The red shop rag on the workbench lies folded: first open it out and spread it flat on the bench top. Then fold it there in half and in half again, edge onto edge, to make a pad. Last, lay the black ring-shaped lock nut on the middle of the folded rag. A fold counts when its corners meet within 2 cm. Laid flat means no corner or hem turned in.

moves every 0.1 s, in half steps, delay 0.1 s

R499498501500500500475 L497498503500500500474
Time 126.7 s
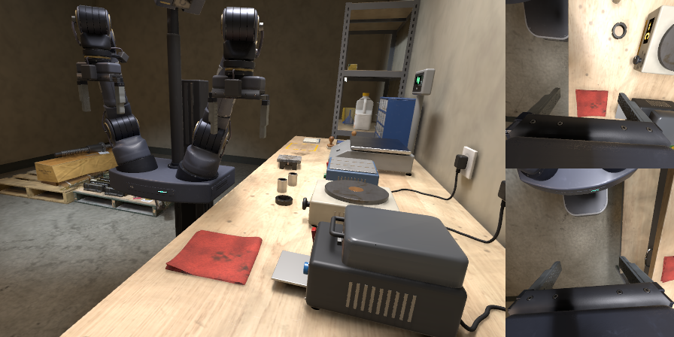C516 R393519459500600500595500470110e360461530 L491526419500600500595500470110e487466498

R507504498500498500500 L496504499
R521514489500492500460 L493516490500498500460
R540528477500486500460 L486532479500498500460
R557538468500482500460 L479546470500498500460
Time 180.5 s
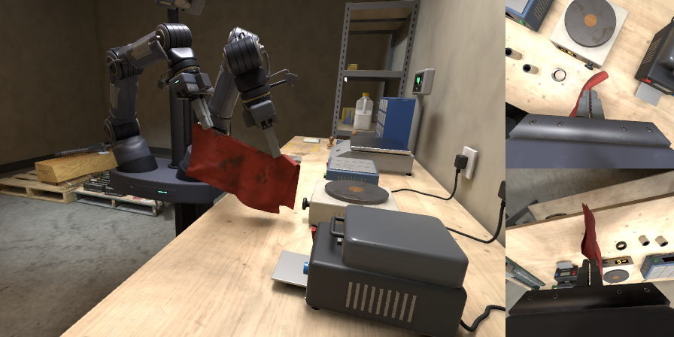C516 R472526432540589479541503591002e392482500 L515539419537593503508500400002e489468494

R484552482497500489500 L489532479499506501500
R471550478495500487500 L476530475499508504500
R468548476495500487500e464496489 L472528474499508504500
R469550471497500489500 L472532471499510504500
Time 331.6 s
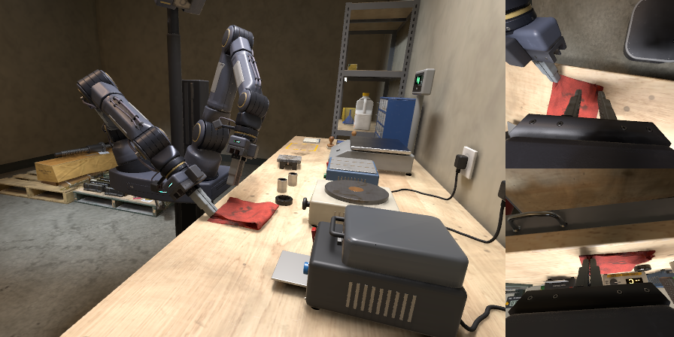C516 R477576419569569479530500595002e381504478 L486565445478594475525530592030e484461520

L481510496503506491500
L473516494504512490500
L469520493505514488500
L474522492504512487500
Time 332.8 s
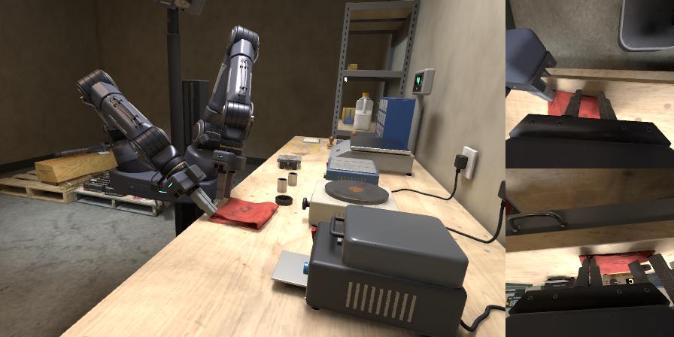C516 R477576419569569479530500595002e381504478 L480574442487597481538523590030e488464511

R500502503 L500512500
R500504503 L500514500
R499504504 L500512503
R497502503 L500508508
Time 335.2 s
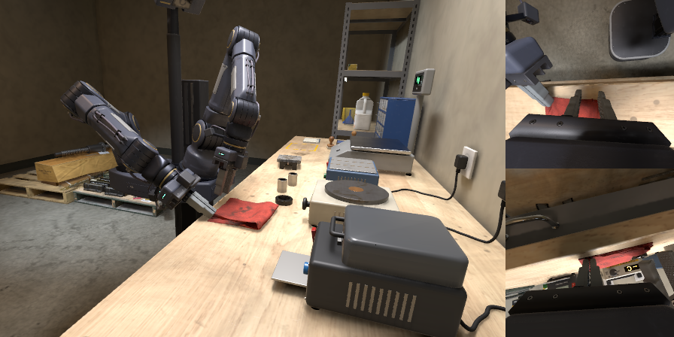C516 R476576419582556485530481594002e371514472 L479573445474596493545518587030e490465508

L500520497
L504512498
L510504498
L514500497
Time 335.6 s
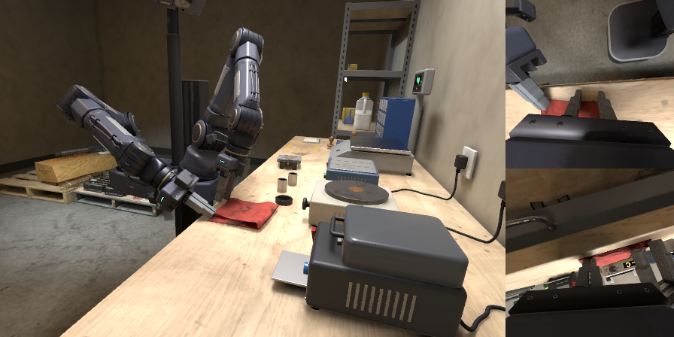C516 R476576419583554486530479593002e370515471 L480577444473596494545518587030e492466504

L513498498
L507498495
L500498494
L495498490
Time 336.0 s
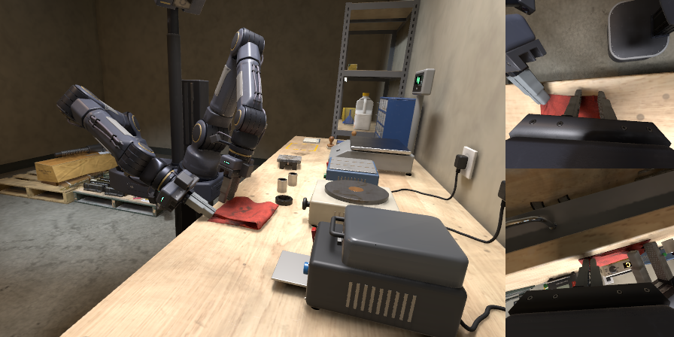C516 R476576419583554486530479593002e370515471 L482577443473596494545518587030e493467503

L494498489
L495498493
hold
hold
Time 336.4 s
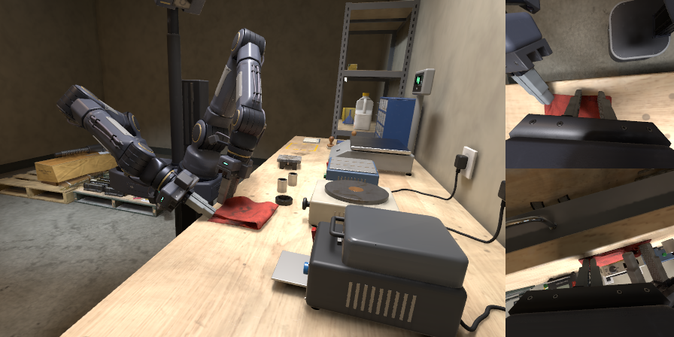C516 R476576419583554486530479593002e370515471 L481577441473596494545518587030e493467502

L493498505501496499500
L489498506501492496500
L485498505503484491500
L487498502504478490500
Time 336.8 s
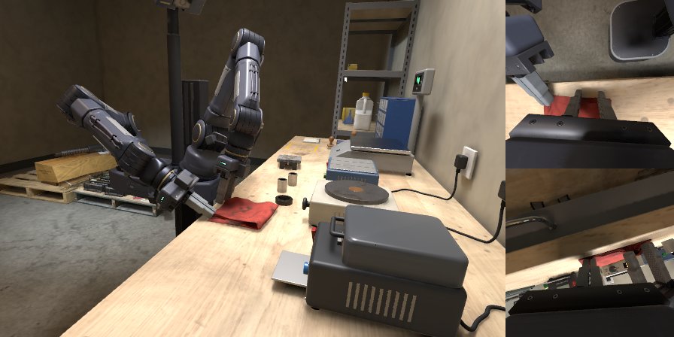C516 R476576419583554486530479593002e370515471 L479577441477597494540516590030e492467503

L493498496505474488500
L497500492505474488500
L503500491503484491500
L510500495
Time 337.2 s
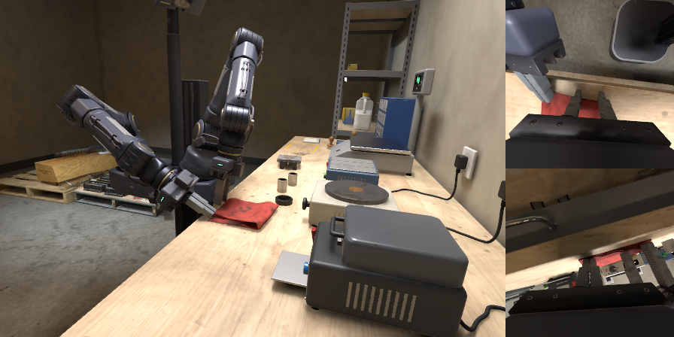C516 R476576419583554486530479593002e370515471 L478577439485599494525510596030e492467502

L513498498
L513498498
L513498498
L510500498
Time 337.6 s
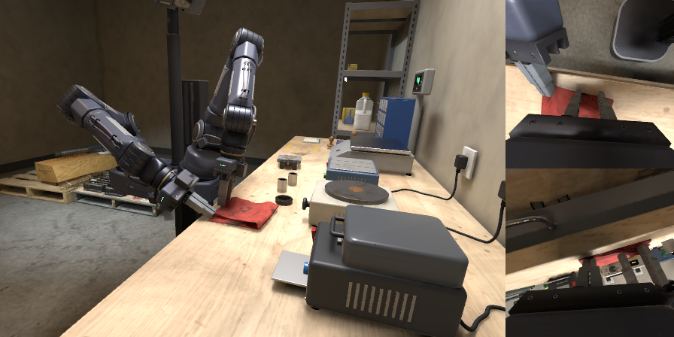C516 R476576419583554486530479593002e370515471 L481577438485599494525510596030e492467501

L506498500
L501498501
hold
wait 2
L489498506
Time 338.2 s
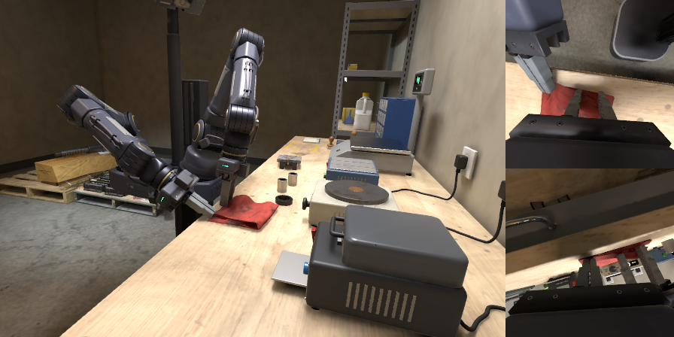C516 R476576419583554486530479593002e370515471 L482577438485599494525510596030e492467501

L481496512
R499496504493500505500 L479490516
R497492503483498509500 L484484523
R497490500478498512500 L491474530
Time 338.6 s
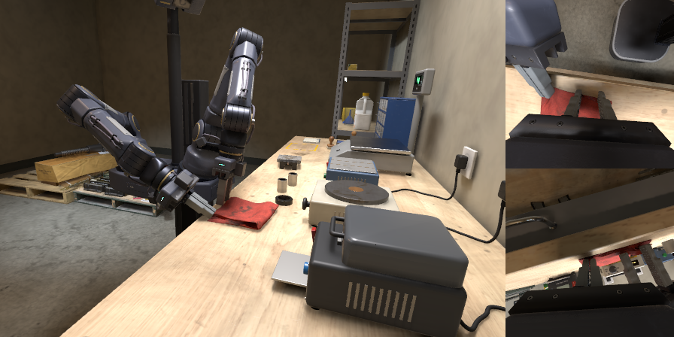C516 R476576419582555485530481594002e370514472 L479576440485599494525510596030e491466503

R497488497476500514500 L499466537
R496490496483500509500 L504464534
R497494494490500505500 L505468530
L503480517
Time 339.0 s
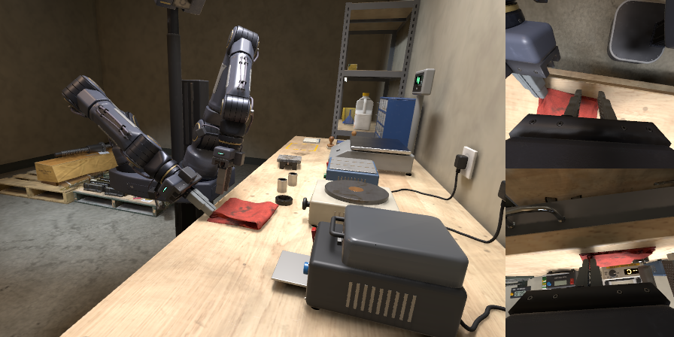C516 R476575418577559477530499595002e373508474 L479569447485599493525510596030e487463514

R500500503 L502492507
R502502510
R502504515
R503502517
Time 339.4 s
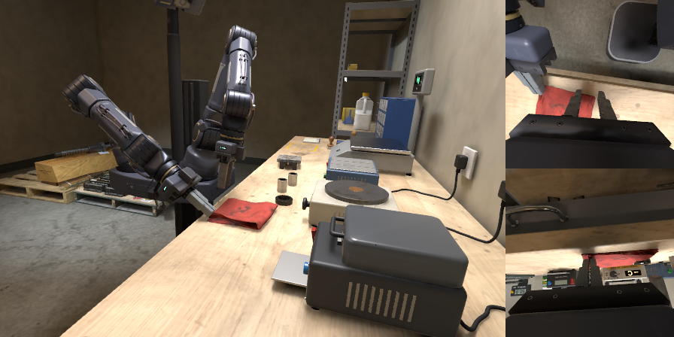C516 R476575418577559476530500595002e373508475 L480568448485599494525510596030e486463515

R502500515
R502500510
hold
hold
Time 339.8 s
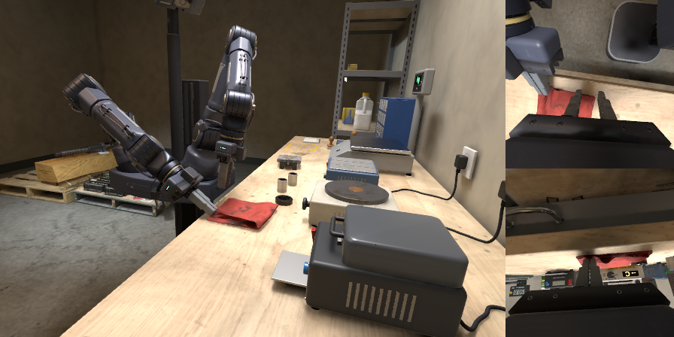C516 R477576420577559476530500595002e373507475 L480568448485599494525510596030e486463515

hold
R497498497
R495498493
R495498490
R495498493499500499515
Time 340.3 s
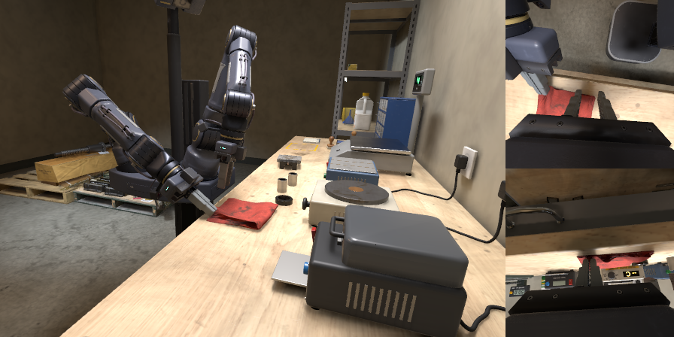C516 R476576419577559476530500595002e373508474 L480568448485599494525510596030e486463515

R496498496
R497498500
hold
R497496503 L499500501501500499492
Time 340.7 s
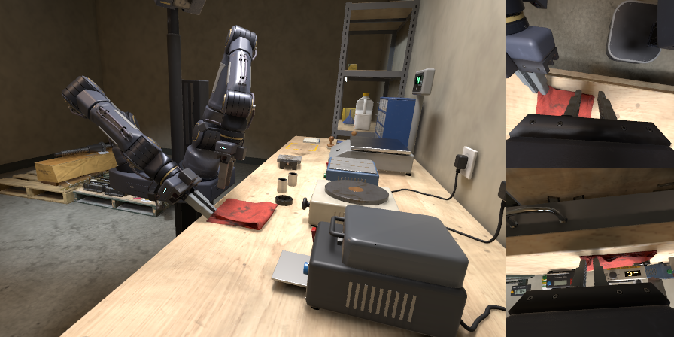C516 R476576418577558476530500595017e373509474 L480568448485599494525510596030e486463515

R490488505 L496506499504500498500
R480480504 L493512493506502497500
R469478496 L494520486507504495500
R463480487 L495526482508504494500
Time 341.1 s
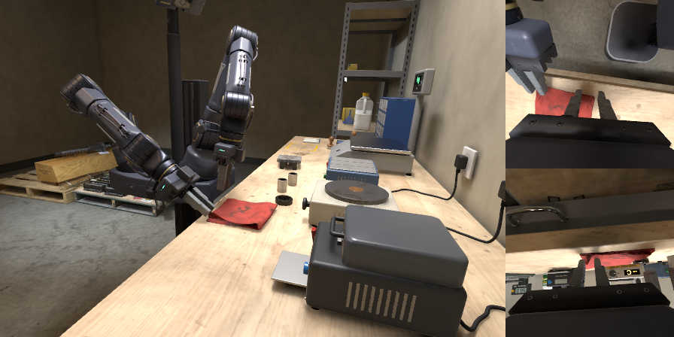C516 R473573418577558476530500595017e369506475 L479570447487599497526506596022e489464509

R469490477 L495530485507502495500
R479498472 L495528487
R489500482 L500522494501502499500
L503514500
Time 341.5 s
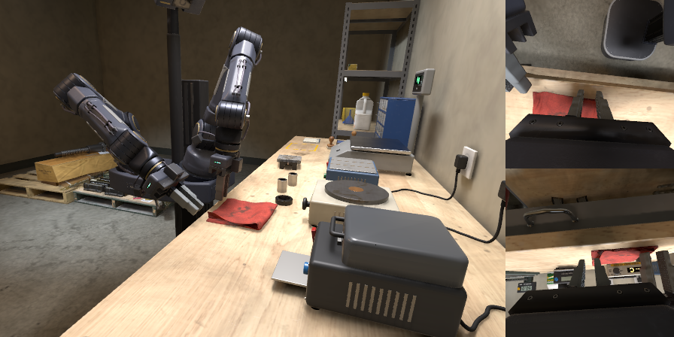C516 R468572413577559476530500595017e367508474 L478576443489599502528501596022e492467501

L506506500
L508500500
L510498498
L510498498
